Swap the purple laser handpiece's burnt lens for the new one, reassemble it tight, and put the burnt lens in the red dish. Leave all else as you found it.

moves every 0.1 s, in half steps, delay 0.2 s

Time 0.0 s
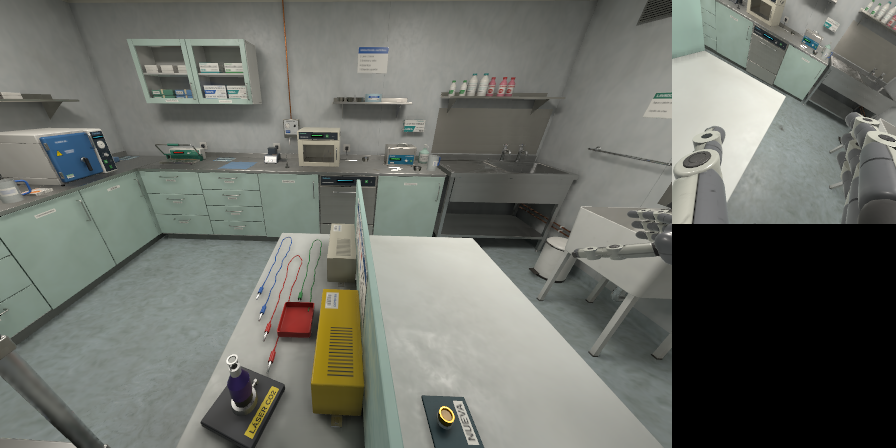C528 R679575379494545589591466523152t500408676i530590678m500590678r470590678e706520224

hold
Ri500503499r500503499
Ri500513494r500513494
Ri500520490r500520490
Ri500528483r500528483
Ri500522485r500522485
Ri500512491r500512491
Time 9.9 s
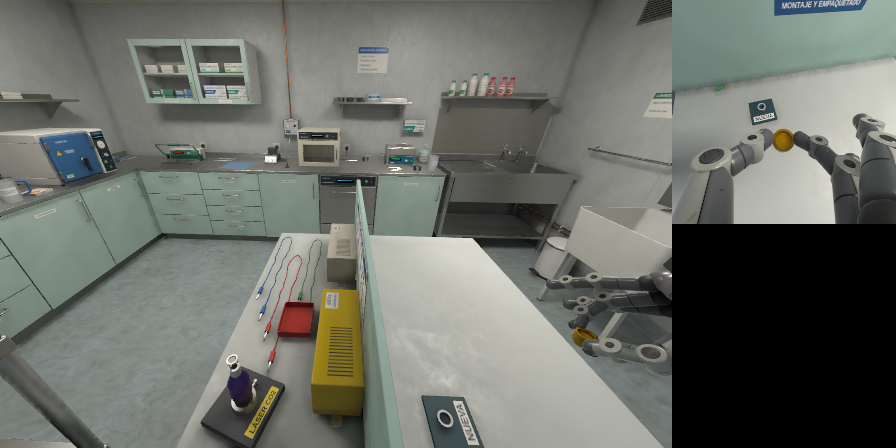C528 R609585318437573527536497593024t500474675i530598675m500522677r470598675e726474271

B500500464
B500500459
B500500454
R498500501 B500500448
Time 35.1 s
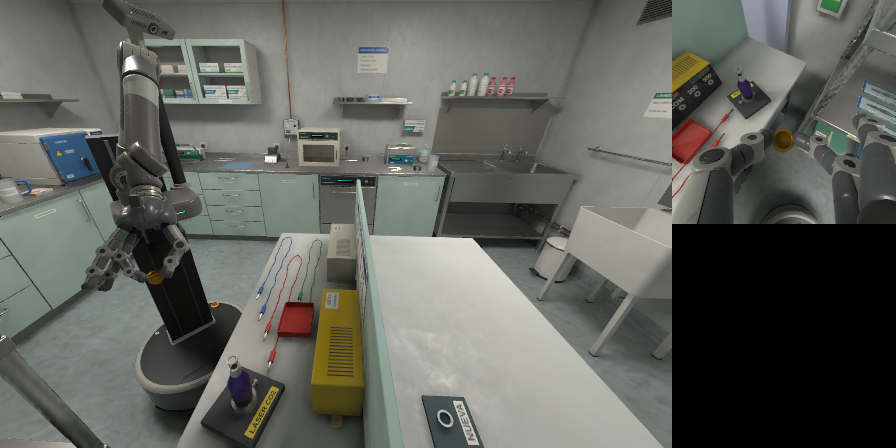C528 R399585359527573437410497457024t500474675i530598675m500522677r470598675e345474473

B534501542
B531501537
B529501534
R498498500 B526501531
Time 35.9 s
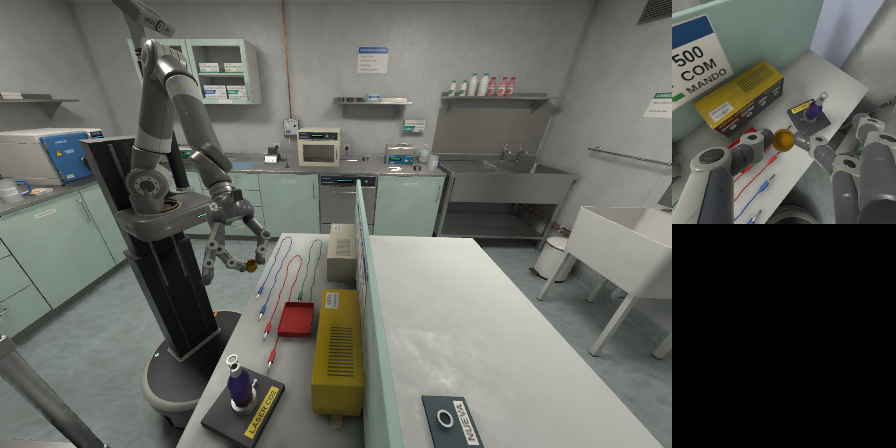C528 R448585369542573446423497436024t500474675i530598675m500522677r470598675e368474467

R498500498 B510500513
B507500510
hold
hold
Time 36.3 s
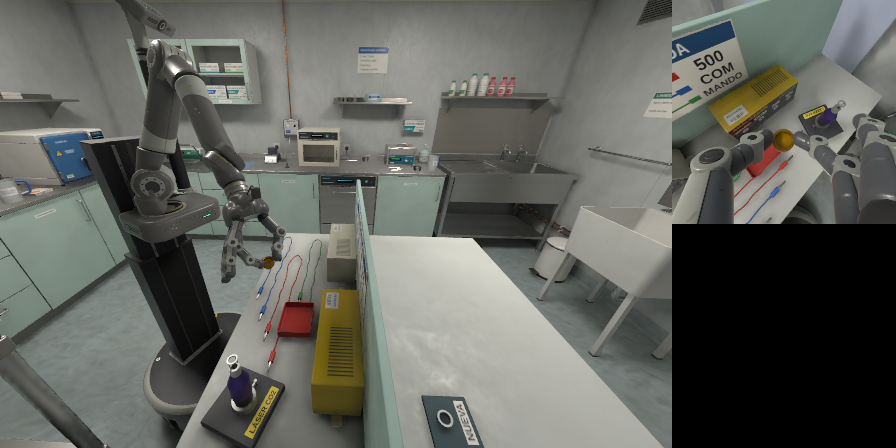C528 R456585372544573448426497433024t500474675i530598675m500522677r470598675e373474466

hold
hold
hold
hold
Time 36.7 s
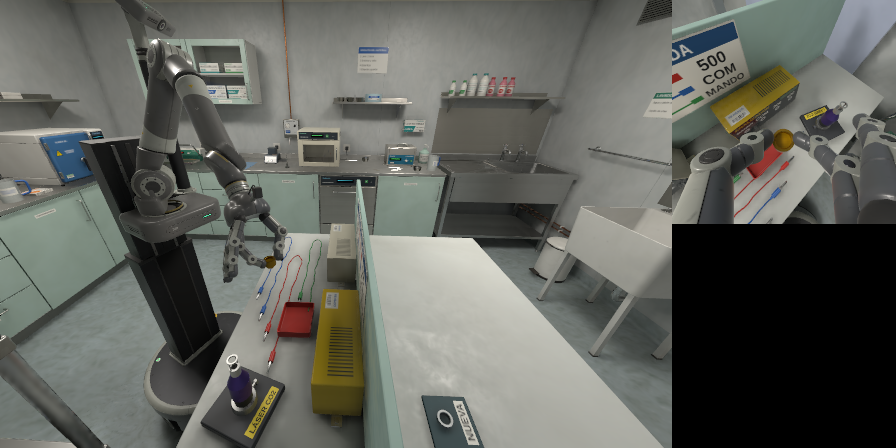C528 R457585373545573448427497432024t500474675i530598675m500522677r470598675e374474466

hold
hold
hold
E491500
E467501
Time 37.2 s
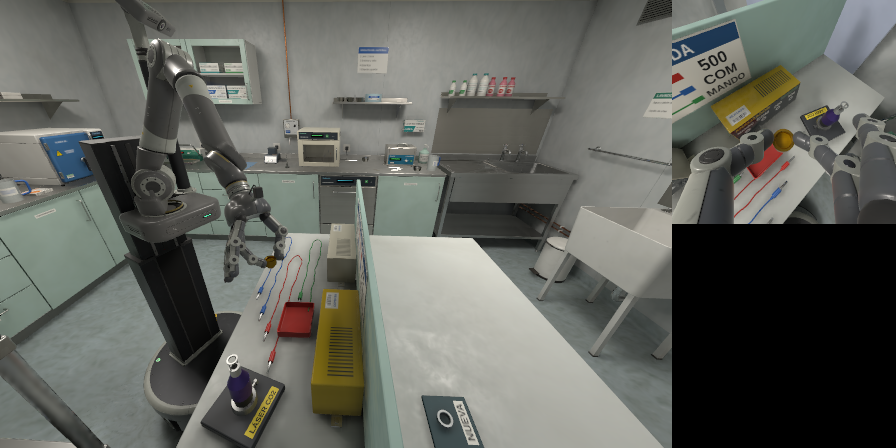C528 R457585373545573448427497432024t500474675i530598675m500522677r470598675e374474466

E433502
E402504
E381504
E377505
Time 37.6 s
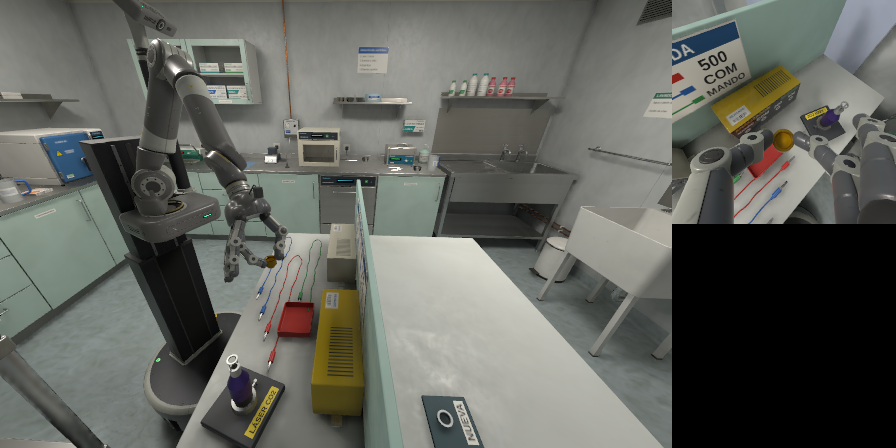C528 R457585373545573448427497432024t500474675i530598675m500522677r470598675e374474466

E389504
E416503
hold
hold
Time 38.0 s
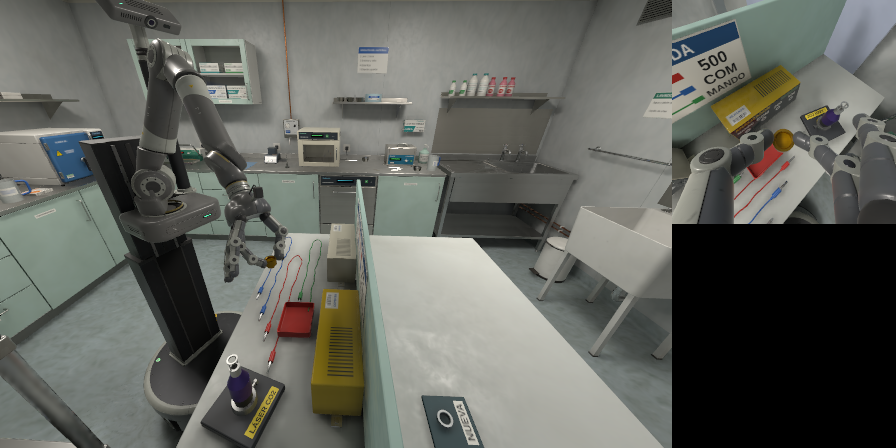C528 R457585373545573448427497432024t500474675i530598675m500522677r470598675e374474466

hold
hold
hold
hold
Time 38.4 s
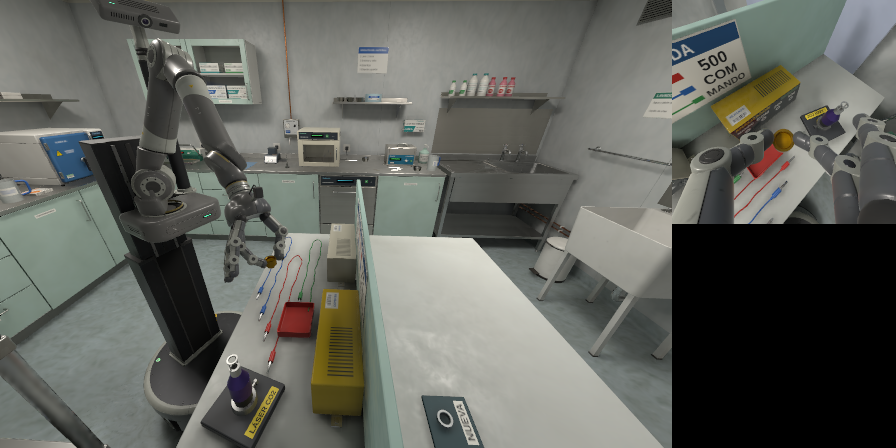C528 R457585373545573448427497432024t500474675i530598675m500522677r470598675e374474466

Rt500510497m500487496
R498500497
R491500484501498502500
R485504474504498505500
R484512469505496506500
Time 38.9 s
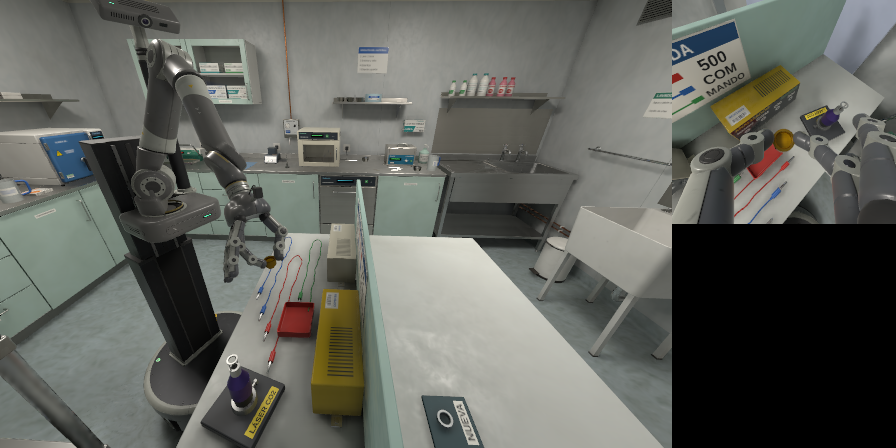C528 R457585373545573448427497432024t500475675i530598675m500522678r470598675e374474466

R487520472505494506500
R485522471505494504500
R485524471505494504500
R484524472504494505500
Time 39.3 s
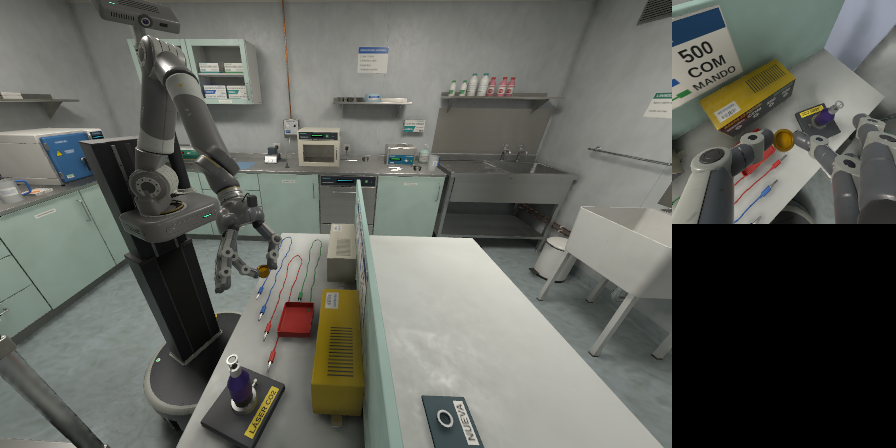C528 R454589366543576452429496429024t500475675i530598675m500522678r470598675e373473458

R487526477504494505500
R487528477505496504500
R488530474505496504500
R487536472
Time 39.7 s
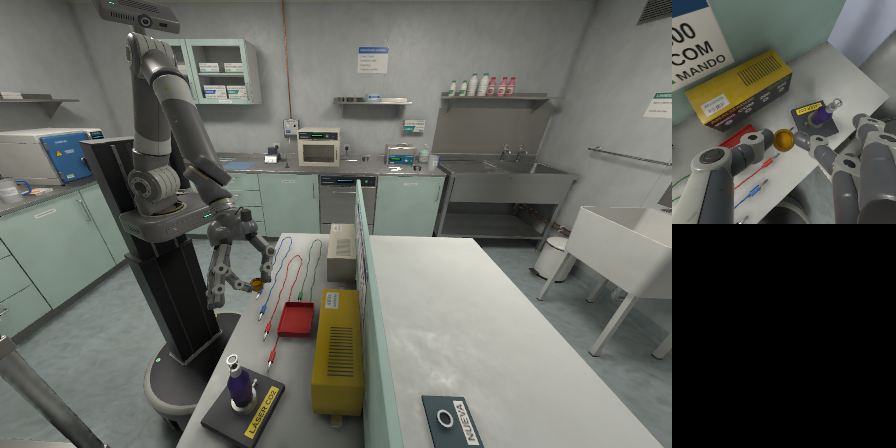C528 R451594360542579456432496426024t500475675i530598675m500522678r470598675e373473447

R485544466501502502500
R482550463501506502500
R485550466500508500500
R484548469499512498500
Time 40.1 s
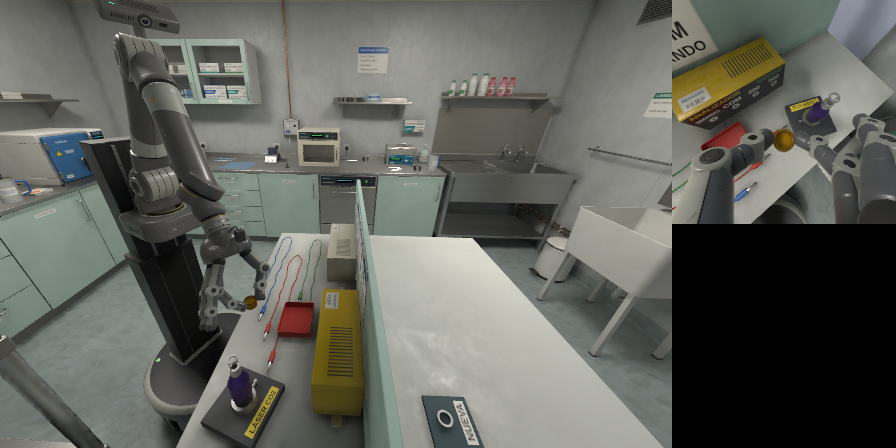C528 R448602355541581458433496426024t500475675i530598675m500522678r470598675e373476436

R485546471498516497500e493522435
R487554470495520496500
R483566465492526493500
R484574462491528492500
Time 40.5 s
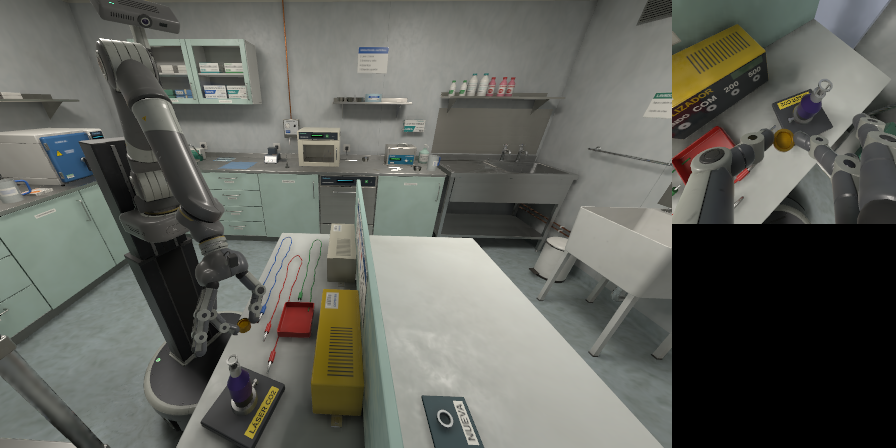C528 R444615347537580453425496434024t500475675i530598675m500522678r470598675e373480421

R484578462488528491500
R487570470490520493500
R493554480495510496500
R494532489
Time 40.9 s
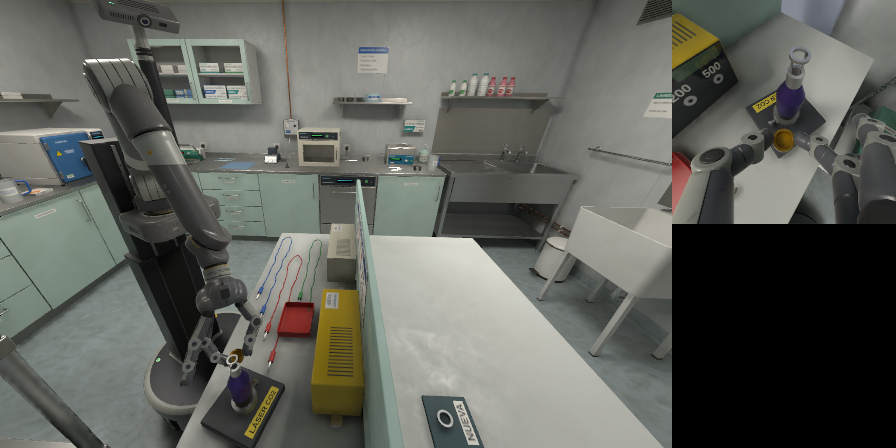C528 R440631338530575441413496451024t500475675i530598675m500522678r470598675e377491405

R496516495
R499504498499500498500
hold
R498500501
